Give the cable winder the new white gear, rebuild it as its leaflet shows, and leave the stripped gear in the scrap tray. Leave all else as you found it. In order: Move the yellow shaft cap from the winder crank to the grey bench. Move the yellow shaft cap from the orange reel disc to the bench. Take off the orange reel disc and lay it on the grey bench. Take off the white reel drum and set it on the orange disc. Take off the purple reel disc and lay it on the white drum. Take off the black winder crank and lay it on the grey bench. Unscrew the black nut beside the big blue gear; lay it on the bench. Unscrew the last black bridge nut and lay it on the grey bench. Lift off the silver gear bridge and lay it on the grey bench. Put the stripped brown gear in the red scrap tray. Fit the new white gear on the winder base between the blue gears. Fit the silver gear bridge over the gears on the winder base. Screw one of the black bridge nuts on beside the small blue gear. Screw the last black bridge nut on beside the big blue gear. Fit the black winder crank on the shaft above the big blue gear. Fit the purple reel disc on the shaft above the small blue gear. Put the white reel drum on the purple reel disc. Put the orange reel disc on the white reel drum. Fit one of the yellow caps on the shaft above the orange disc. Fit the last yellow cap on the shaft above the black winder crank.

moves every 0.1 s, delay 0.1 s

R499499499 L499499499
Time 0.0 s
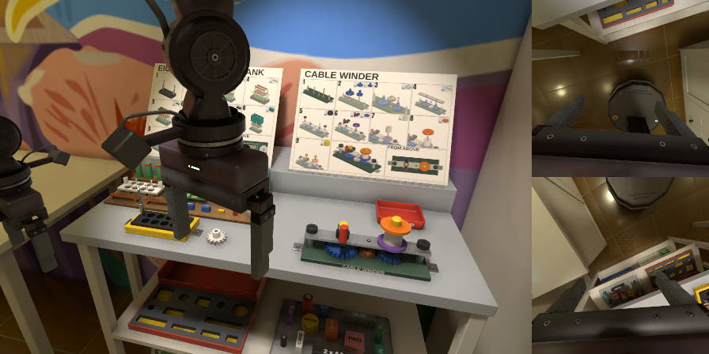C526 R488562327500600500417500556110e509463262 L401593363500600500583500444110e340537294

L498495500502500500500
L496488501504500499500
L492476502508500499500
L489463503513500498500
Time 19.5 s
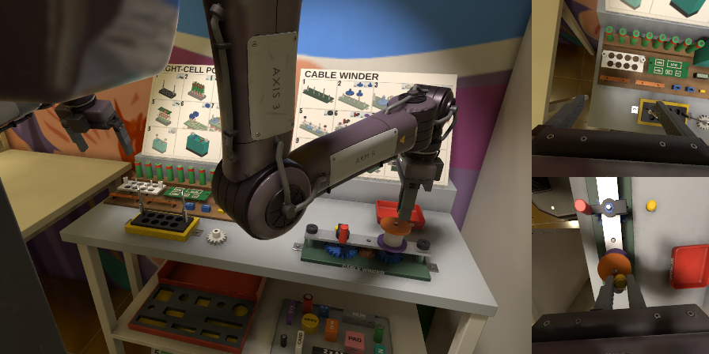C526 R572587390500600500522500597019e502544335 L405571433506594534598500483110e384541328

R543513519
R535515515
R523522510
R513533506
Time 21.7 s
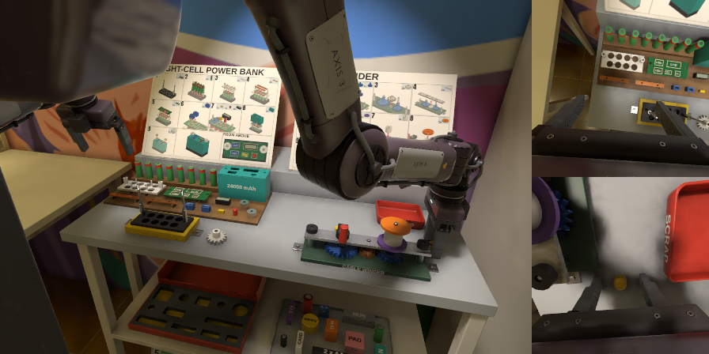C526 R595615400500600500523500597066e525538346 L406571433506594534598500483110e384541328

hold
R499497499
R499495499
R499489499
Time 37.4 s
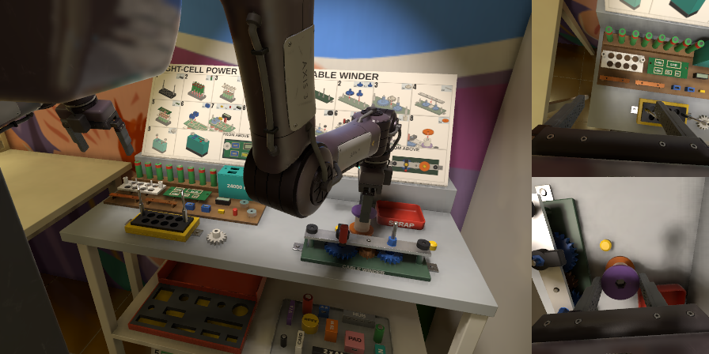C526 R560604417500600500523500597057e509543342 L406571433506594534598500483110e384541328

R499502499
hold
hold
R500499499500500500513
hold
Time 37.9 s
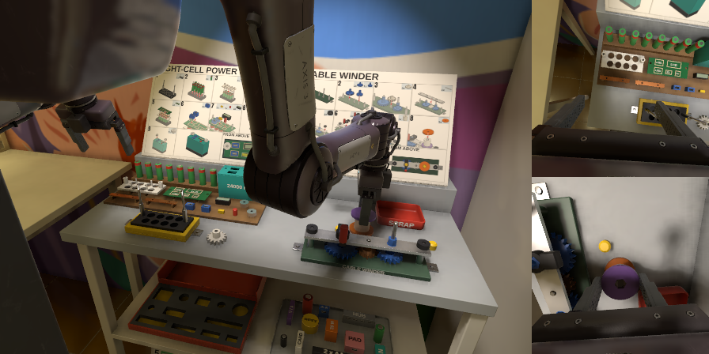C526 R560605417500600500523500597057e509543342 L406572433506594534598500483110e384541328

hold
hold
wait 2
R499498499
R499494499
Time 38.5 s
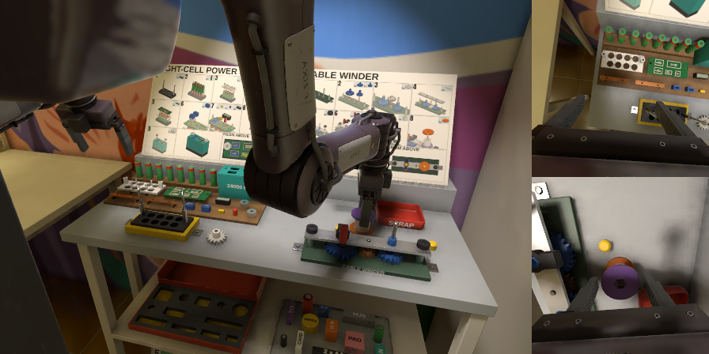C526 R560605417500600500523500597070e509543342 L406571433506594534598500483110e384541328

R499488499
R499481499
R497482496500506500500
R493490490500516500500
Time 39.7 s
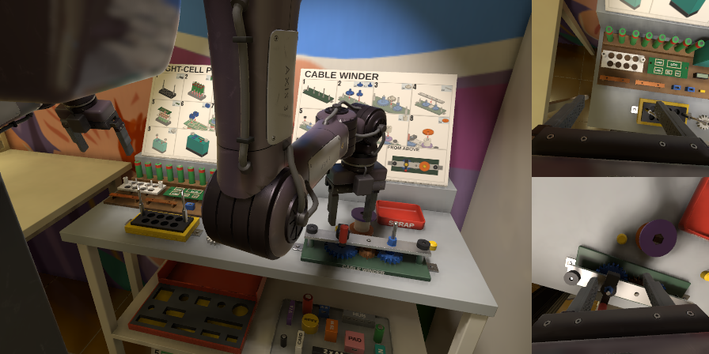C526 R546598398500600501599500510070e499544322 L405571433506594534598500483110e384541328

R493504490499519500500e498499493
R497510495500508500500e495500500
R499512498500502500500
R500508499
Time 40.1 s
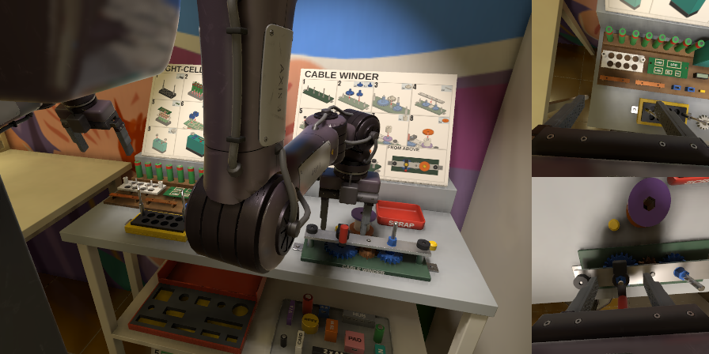C526 R542600393500600500598500478070e496543318 L405572433506594534598500483110e384541328

R500504499
hold
hold
hold
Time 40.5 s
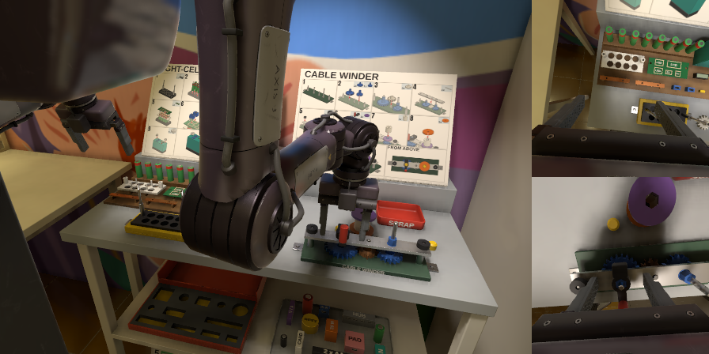C526 R542603393500600500597500478070e495543319 L405571433506594534598500483110e384541328

R500499499500500500460
R500500499500500500460
R500500500500500500460
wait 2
R500499499500500500460
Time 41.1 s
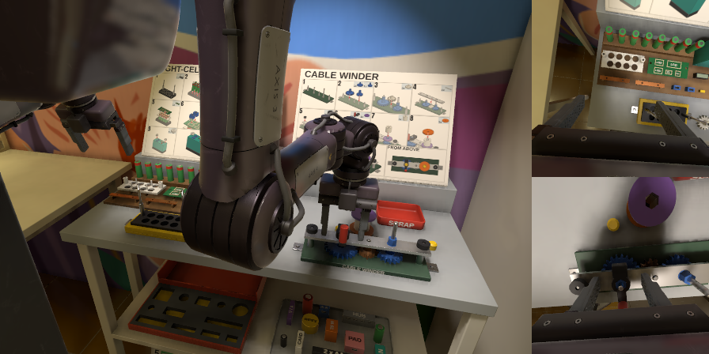C526 R542603394500600500597500478057e495543319 L405572433506594534598500483110e384541328

R500499499500500500460
R499499499501500500470
hold
R499499499500500500500
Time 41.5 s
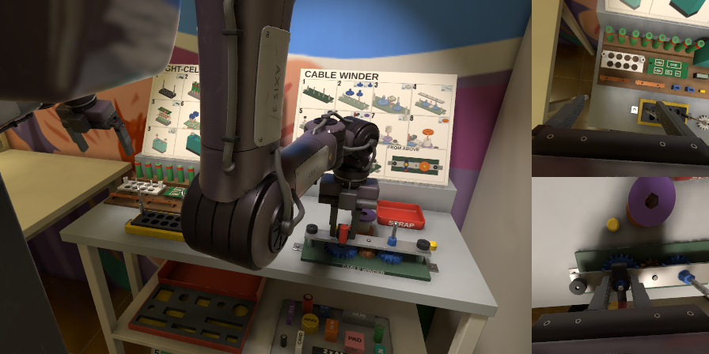C526 R542603394500600500597500478027e495543319 L405572433506594534598500483110e384541328

hold
R500496499
R500491499
R500482499
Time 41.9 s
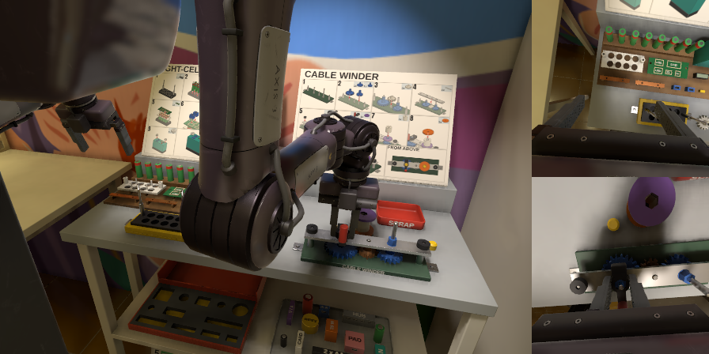C526 R542602394500600500597500478026e495543319 L406572433506594534598500483110e384541328

R499477499
R496483500
R491493503
R476498512
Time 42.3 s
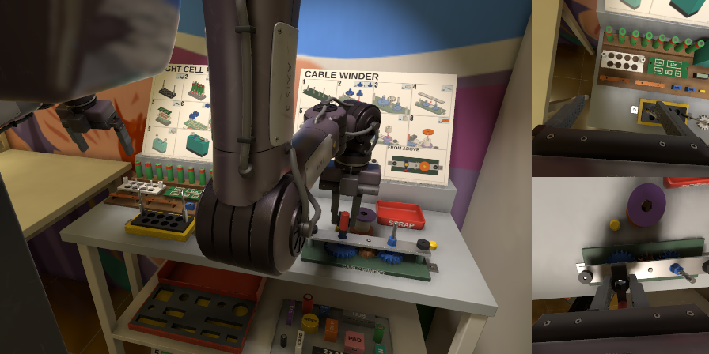C526 R542594394500600500597500478026e499543316 L405571433506594534598500483110e384541328

R460499520
R451500523
R450503524
R458514520
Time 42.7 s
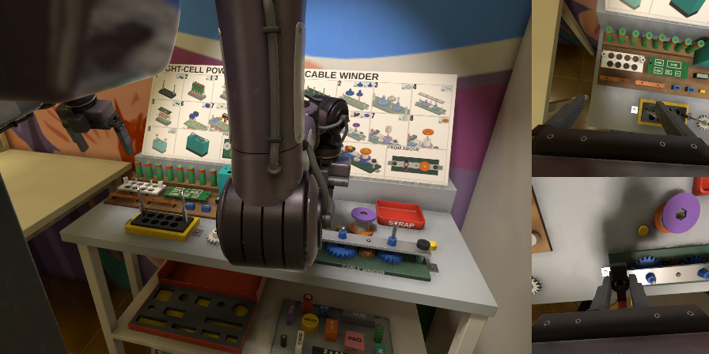C526 R527594402500600500597500478026e504543318 L405572433506594534598500483110e384541328

R470526514
R483533507
R494533502
R499527499
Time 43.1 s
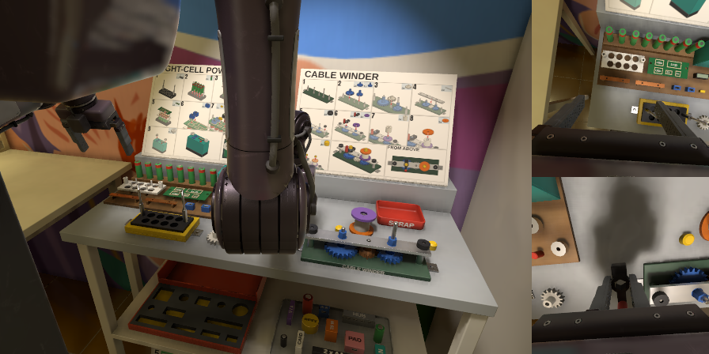C526 R513605409500600500597500478026e499544324 L405572433506594534598500483110e384541328

R499518499
R500510499
R501505499
hold
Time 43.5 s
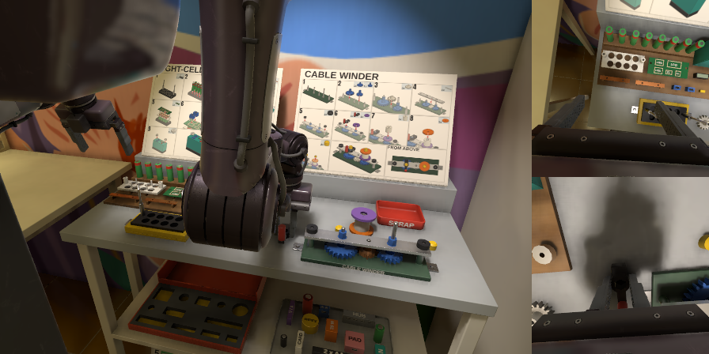C526 R513614409500600500597500478026e493544325 L405572433506594534598500483110e384541328

hold
R500500499500500500516
hold
hold
hold
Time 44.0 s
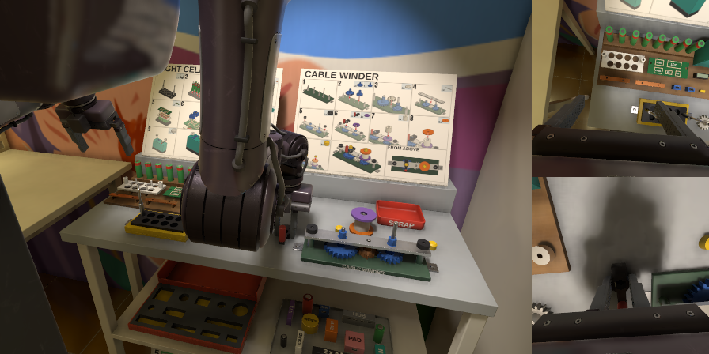C526 R513614409500600500597500478029e493544325 L405572433506594534598500483110e384541328

hold
hold
R500498500
R500496500
R500489499
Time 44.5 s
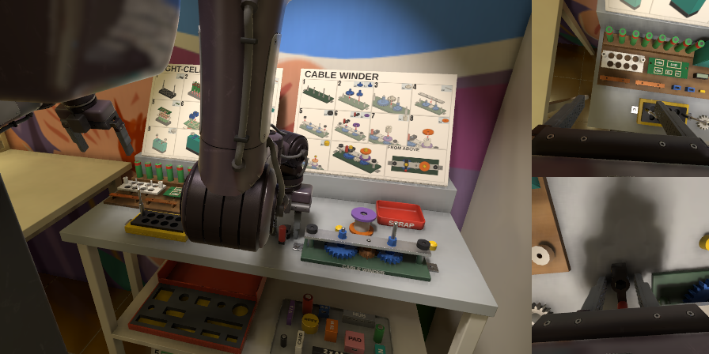C526 R513614409500600500597500478042e493544325 L405572433506594534598500483110e384541328

R500480499
R501471499
R502464498500501500500
R508468492500506500500
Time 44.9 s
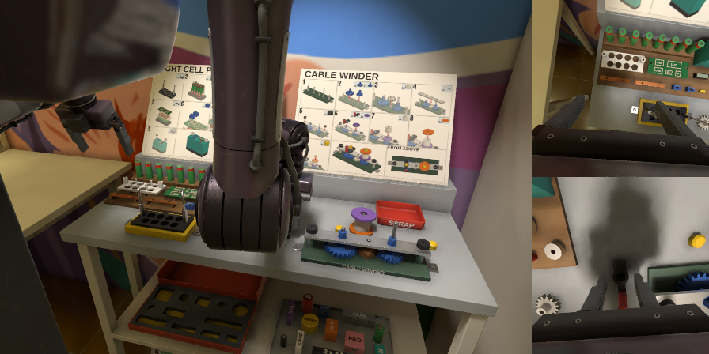C526 R513606410500600500597500478042e498544324 L405572433506594534598500483110e384541328

R518478484500514500500
R525488478500520500500
R527495476500522500500
R522501480499519500500
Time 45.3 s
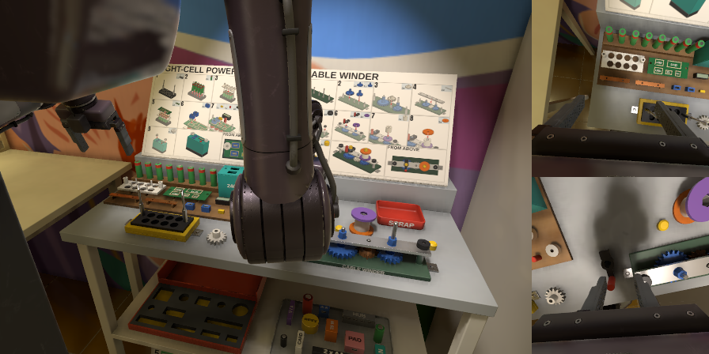C526 R520595403500600501591500459042e506543318 L405572433506594534598500483110e384541328

R513506488499511500500
R506511494500505500500
R502515497
R500513499
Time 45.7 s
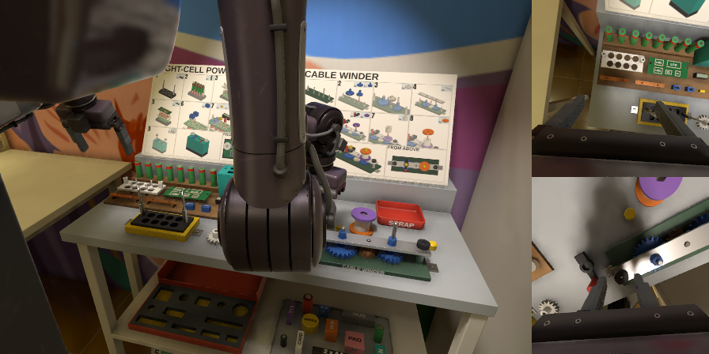C526 R527598397500600500582500442042e503543316 L406571433506594534598500483110e384541328

R500507500
R500503499
hold
hold
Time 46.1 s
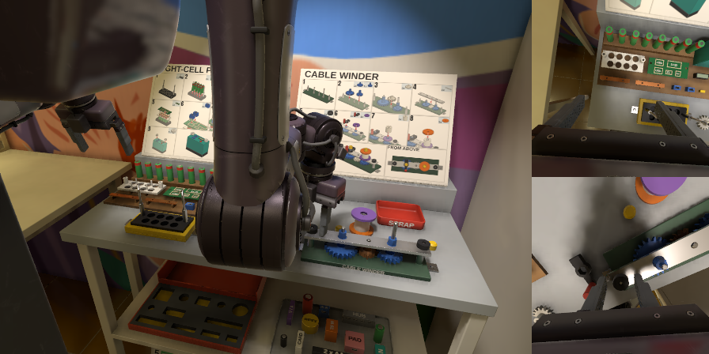C526 R527602397500600500582500442042e499543317 L405572433506594534598500483110e384541328

hold
R500499499500500500460
R500499499500500500460
R500499500500500500460
hold
R500500499500500500460
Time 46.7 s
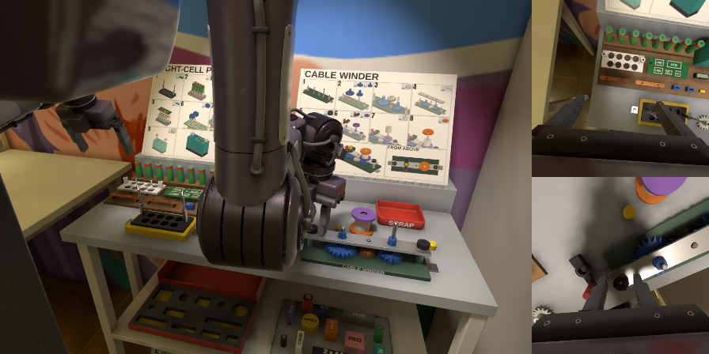C526 R527602397500600500582500442032e499543317 L405572433506594534598500483110e384541328

hold
hold
hold
R499500499500493500500
R499500499500481500500
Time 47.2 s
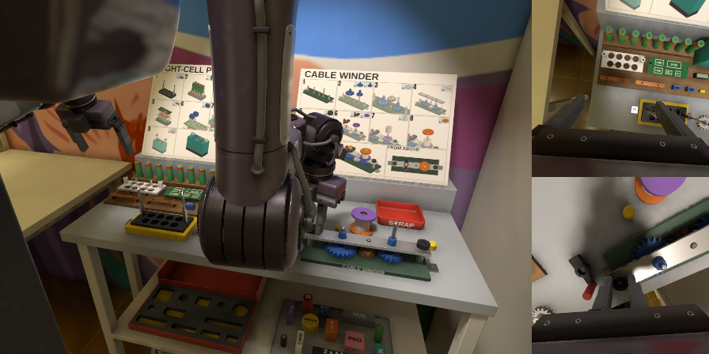C526 R527602397500600500582500442022e499543317 L405572433506594534598500483110e384541328

R499500499500467500500
R499500499500453500500
R499500499500445500500
R500500499500442500500
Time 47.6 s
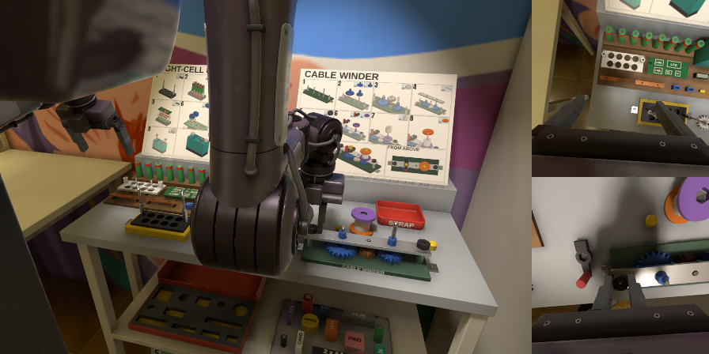C526 R527602397500600500599500487022e497543315 L405571433506594534598500483110e384541328

R500500499500442500500
R500500499500442500500
R500500499500442500500
R500500499500442500500
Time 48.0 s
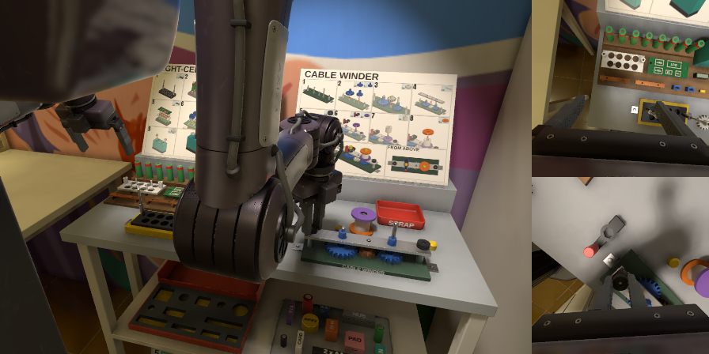C526 R527602397500600500572500570022e495542313 L405572433506594534598500483110e384541328

R500500500500443500500
R500500500500443500500
R500500500500442500500
R500500500500442500500
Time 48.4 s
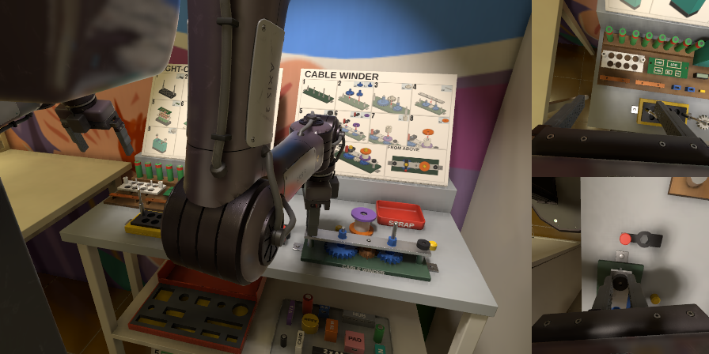C526 R526602397500600500491500600022e493542313 L405571433506594534598500483110e384541328

R500500500500442500500
R500500500500442500500
R500500501500442500500
R500500501500442500500
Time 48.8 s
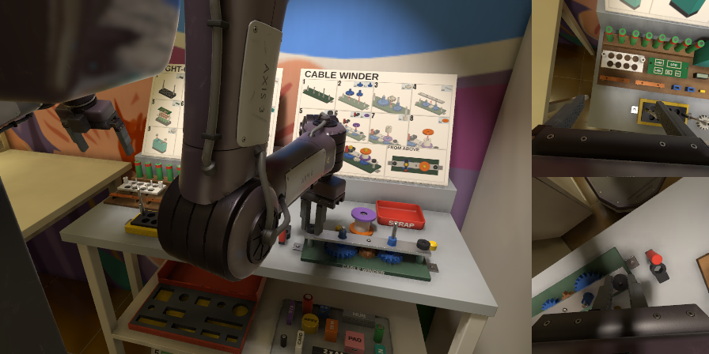C526 R527602397500600500416500555022e491542315 L405572433506594534598500483110e384541328

R500500501500442500500
R500500501500442500500
R500500501500442500500
R499500501500442500500e503502516
